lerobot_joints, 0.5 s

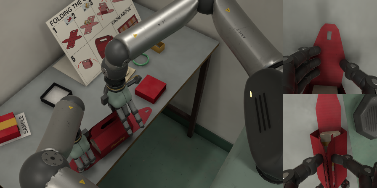R joints 115 25 -121 101 -66 18 -3, 536 -136 127, 1 1 -100, -97 23 -1, 11, tips 0 -20 141, 23 94 137, 0 9 140, -23 89 140. L joints 100 5 -125 76 -59 18 -30, 581 36 20, 0 0 -100, 98 -22 0, 33, tips 0 27 145, 23 -25 147, 0 -24 147, -23 -24 146. Torso joints 714. Base. Camera 101 373 1089, 34 -51 -79, -83 -55 0
{"right_j1.pos": 114.9, "right_j2.pos": 25.3, "right_j3.pos": -120.7, "right_j4.pos": 101.2, "right_j5.pos": -65.9, "right_j6.pos": 17.6, "right_j7.pos": -2.6, "right_grip.pos": 9, "right_thumb_x.pos": 0.0, "right_thumb_y.pos": -20.0, "right_thumb_z.pos": 141.4, "right_index_x.pos": 23.0, "right_index_y.pos": 93.6, "right_index_z.pos": 136.8, "right_middle_x.pos": 0.0, "right_middle_y.pos": 9.0, "right_middle_z.pos": 140.0, "right_ring_x.pos": -23.0, "right_ring_y.pos": 88.7, "right_ring_z.pos": 140.2, "left_j1.pos": 100.4, "left_j2.pos": 4.9, "left_j3.pos": -124.6, "left_j4.pos": 76.1, "left_j5.pos": -59.0, "left_j6.pos": 18.1, "left_j7.pos": -29.7, "left_grip.pos": 26, "left_thumb_x.pos": 0.0, "left_thumb_y.pos": 26.7, "left_thumb_z.pos": 144.9, "left_index_x.pos": 23.0, "left_index_y.pos": -24.9, "left_index_z.pos": 146.6, "left_middle_x.pos": 0.0, "left_middle_y.pos": -24.1, "left_middle_z.pos": 146.6, "left_ring_x.pos": -23.0, "left_ring_y.pos": -24.5, "left_ring_z.pos": 146.0, "t1.pos": 713.7, "forward.pos": 0.0, "left.pos": 0.0, "turn_left.pos": 0.0}

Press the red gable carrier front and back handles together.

{"right_j1.pos": 114.2, "right_j2.pos": 25.1, "right_j3.pos": -121.0, "right_j4.pos": 100.8, "right_j5.pos": -65.6, "right_j6.pos": 17.1, "right_j7.pos": -2.8, "right_grip.pos": 15, "right_thumb_x.pos": 0.0, "right_thumb_y.pos": -24.7, "right_thumb_z.pos": 142.4, "right_index_x.pos": 23.0, "right_index_y.pos": 97.9, "right_index_z.pos": 133.6, "right_middle_x.pos": 0.0, "right_middle_y.pos": 11.1, "right_middle_z.pos": 139.5, "right_ring_x.pos": -23.0, "right_ring_y.pos": 96.9, "right_ring_z.pos": 134.0, "left_j1.pos": 99.3, "left_j2.pos": 5.0, "left_j3.pos": -125.0, "left_j4.pos": 75.5, "left_j5.pos": -58.2, "left_j6.pos": 18.1, "left_j7.pos": -30.2, "left_grip.pos": 29, "left_thumb_x.pos": 0.0, "left_thumb_y.pos": 29.0, "left_thumb_z.pos": 146.0, "left_index_x.pos": 23.0, "left_index_y.pos": -31.5, "left_index_z.pos": 149.0, "left_middle_x.pos": 0.0, "left_middle_y.pos": -24.8, "left_middle_z.pos": 146.8, "left_ring_x.pos": -23.0, "left_ring_y.pos": -24.0, "left_ring_z.pos": 146.3, "t1.pos": 712.7, "forward.pos": 0.0, "left.pos": 0.0, "turn_left.pos": 0.0}
